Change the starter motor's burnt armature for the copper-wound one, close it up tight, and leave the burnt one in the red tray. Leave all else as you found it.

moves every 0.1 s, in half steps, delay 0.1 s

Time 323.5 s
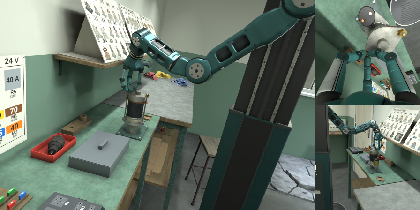C517 R473558485493600501501501400007t500488651i510506651m490506652e536515439

R500498500494612499500t500520488i475485481m526485480
R500498500493608501500
R500498500493598501500
R498498499493588501500
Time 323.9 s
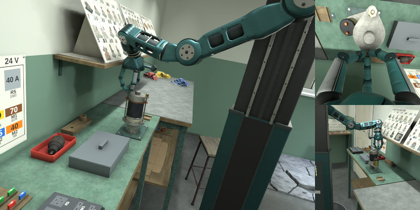C517 R473558485493600501436496423007t500488651i510506651m490506652e527505442

R501496498496562500500
R501496498498528499500
hold
hold
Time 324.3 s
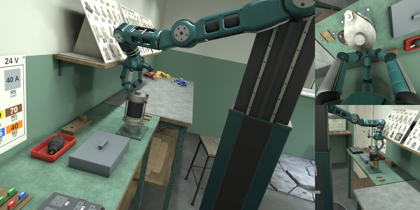C517 R473558485494600501413495451007t500488651i510506651m490506652e520490447

Rt500519489i476486482m525485481
R501496498500494500500t500509495i488493492m513492492
R501496498502490501500t500499500i500500501m501500500
R501494498502490501500i501500500m499500500
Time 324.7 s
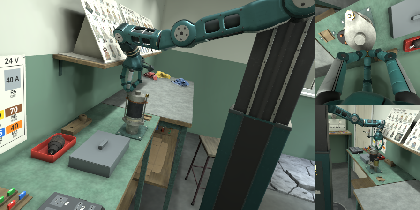C517 R473558485494600501414495449008t500488651i511506651m490506652e520490447

R501494498500490500500t500499500i501501500m499501500
R500494500500480500500t500499499i501501499m499501499
R500496500502462501500t500497499i503502499m498501499
R500498500504430500500t500496500m497502500
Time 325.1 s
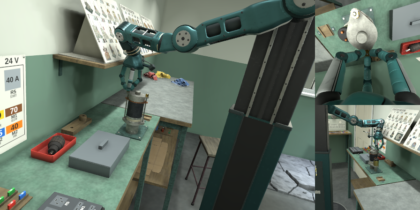C517 R473557485493600501421495438012t500486651i512507651m488507652e522494445

R501500498507404499500i504502501m495503501
R503502499509390499500t500497501i503502501
R503500499509388499500t500498501
R502500501509388499500t500498501i502501501
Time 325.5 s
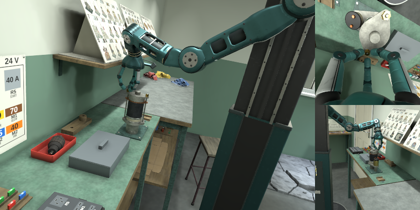C517 R473557485493600501491500400021t500481652i516509652m483510653e534513439

R502500501507388499500
R502506501507390499500
R502510501507396499500
R501508503506434501500
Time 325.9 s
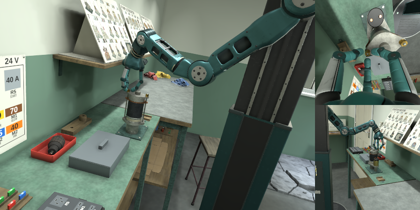C517 R473557485494600501558505419023t500480652i517510653m483510653e541520439

hold
R501500498499496502500
hold
hold
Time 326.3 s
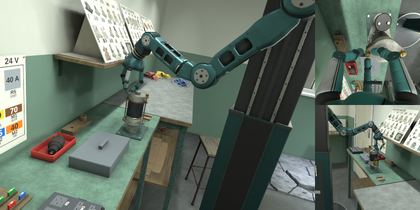C517 R473558485493600502573507432023t500480652i517510653m483510653e544522440

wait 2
Rt500504500i495497500m505497500
hold
R500500500t500504501
Rt500504500i495497499m505497499
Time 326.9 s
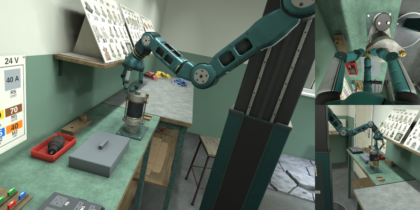C517 R473558485493600502573506432015t500484652i514508653m487507653e544522440

Rt500505500i499499500m505497500
Rt500506500m501500500
Rt500505497i493496496m506496496
Rt500512493i482490489m517490489
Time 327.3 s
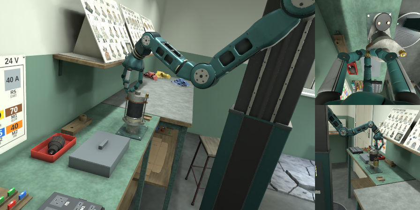C517 R473558485492600502573507432012t500487654i513508653m488507654e544522440

Rt500516490i477487485m522488485
hold
R500498500498514499500
R500498500498536499500
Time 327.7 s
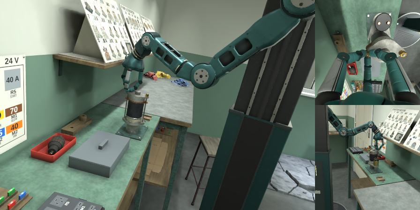C517 R473558485493600501570506429008t500488652i511506652m490506652e544522440

R500498500496564500500t500516491i479488485m521488485
R501498498493590501500i478488485m522488485
R501498498493606501500t500517490i477487484m523487483
R501498498494612499500t500520488i474486481m526486480
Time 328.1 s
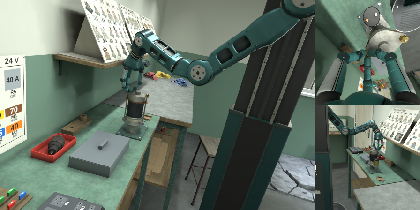C517 R473558485493600501517502402007t500488652i511506652m490506652e538517439

R501498498494614499500t500521487i473485480m527485479
R500498500493614501500
R500498500493606501500
R500498500493594501500
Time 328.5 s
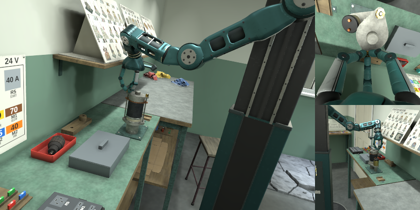C517 R473558486493600501440497420007t500488651i510506652m490506652e526504442

R498498499494584499500
R501496498496556500500
hold
R501496498500504500500
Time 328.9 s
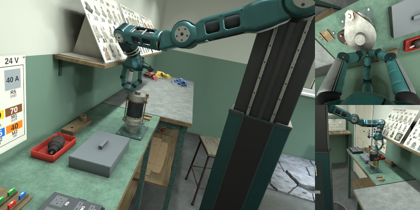C517 R473558486493600501413495452007t500488651i510506652m490506652e521491447

hold
hold
R501496498500494500500t500517490i477487484m524487483
R501496498500488500500t500507496i490494494m511494494
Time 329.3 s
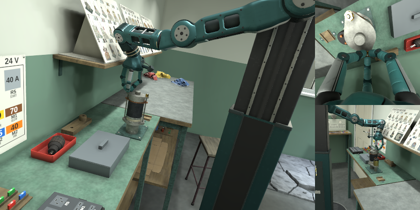C517 R473558485494600502413495451007t500488651i510506652m490506652e520491447

R501494498500488500500t500499500i501500500m499500500
R501492498500490500500t500499500
R500492500502480501500t500499500i501501500m499501500
R500494500504462502500t500499499i502501499m499501499
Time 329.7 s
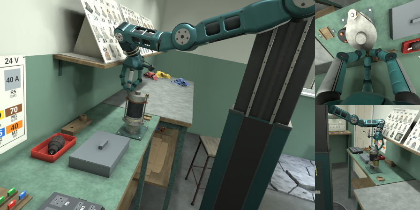C517 R473557485493600501419495441010t500486652i512507652m488507652e522495445

R501500498504430500500t500496500i504502500m496502500
R501500498507404499500t500495500i505503500m495503500
R501502498507392499500
R503500499507388499500t500497501
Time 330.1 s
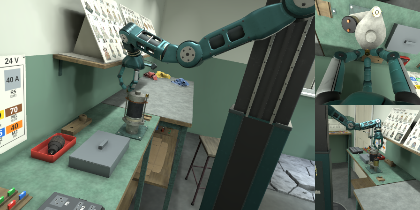C517 R473557485493600501460498408019t500482652i515509652m485509652e528506441

R504500502509388499500i501501501
R502502501509388499500
R502506501507388499500m499501500
R502508501506396501500
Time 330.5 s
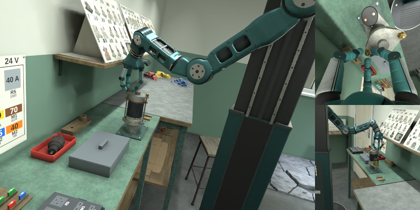C517 R473557485494600501541504409023t500480653i517510653m483510652e539518439

R501506503506436502500
R499502502502476501500
R500502500500496500500
hold
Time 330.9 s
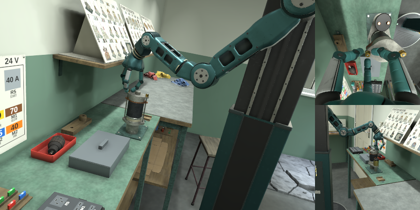C517 R473558485493600502573506432024t500480653i517510653m482510652e544522440

Rt500503500i497498500m502499500
Rt500505500i495497500m504498500
Rt500505500
Rt500505500i495497500m504498500
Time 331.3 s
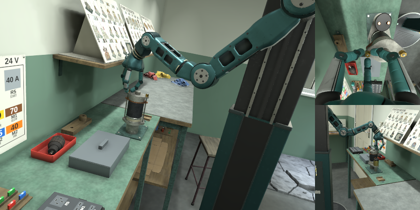C517 R473558485493600502573506432016t500484653i514508653m485509652e544522440

Rt500505500i495497500m504498500
Rt500505500i499499499m504498500
Rt500500499m502499500
Rt500509495i487492492m511494494
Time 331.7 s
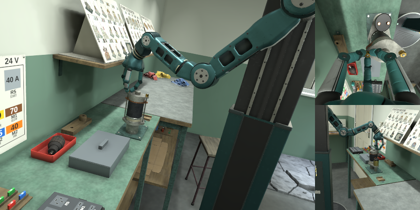C517 R473558486493600502573506432012t500487653i513507653m487507653e544522440

Rt500516490i478487486m519489487
Rt500518490i477487485m520489486
R501498498500504500500t500516491i479488486m519489487
R501498498498524499500
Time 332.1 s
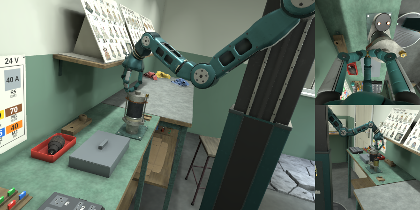C517 R473558486493600502572506431008t500488652i510506652m489506651e544522440

R501498498496548500500
R501498498495578502500
R501498498493600501500t500517491i478487486m519489487
R499498497493612501500t500519489i476486483m522487484
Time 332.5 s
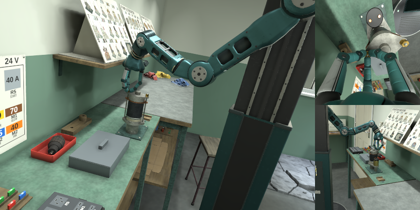C517 R474558486493600501537504407007t500488652i510506652m489506651e541520439

R499498497494614499500t500522487i474484480m525486481
R499498497494614499500i473484479m526485480
R498498499493612501500i473484479
R498496499493600501500i473484479
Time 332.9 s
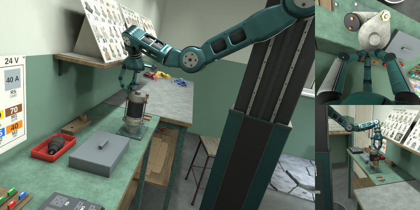C517 R473558485493600501457498410007t500488652i510506652m490506651e531510440

R498496499494588499500
R498496499494572499500
R500496500496542500500
hold
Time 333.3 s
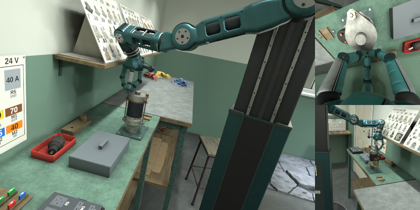C517 R473558485493600501414495449007t500488652i510506652m490506651e521493446

hold
Rt500519490i477486484m521487485
Rt500516492i481488487m518489488
Ri481488487
R498496499i480487486
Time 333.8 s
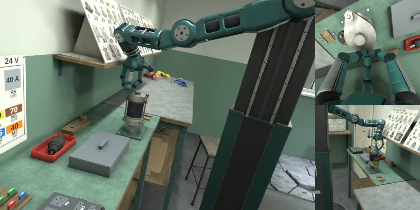C517 R474558485493600501413495451007t500488652i510506652m489506652e520490447

Ri480487487
Rt500516490i480487486m519489486
R498496499t500519489i477485484m522487484
Rt500521487i474484480m524486481
R498496499502498501500t500514492i482489488m517490488
R498496499502494501500t500503499i496497498m504498498
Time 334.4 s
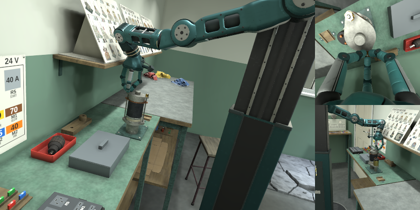C517 R473558485493600501413495451007t500488652i510506652m489506651e520491447

R498494499502490501500t500499500i501500500m499500500
R500494500500490500500t500499500i501501500m499501500
R500494500500488500500t500499499i502501499m498501500
R500496500503476499500t500499499i502501499m497502500
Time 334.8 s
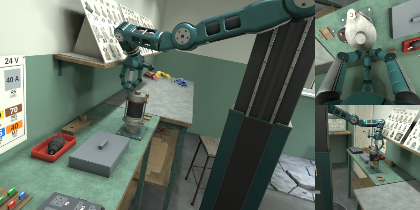C517 R473557485493600501417495444011t500486653i512507653m488507652e522493446

R501498498503456499500t500494499i506503499m495503500
R501500498504426500500t500495500i505503500
R503500499507402499500m497502501
R503500499507390499500
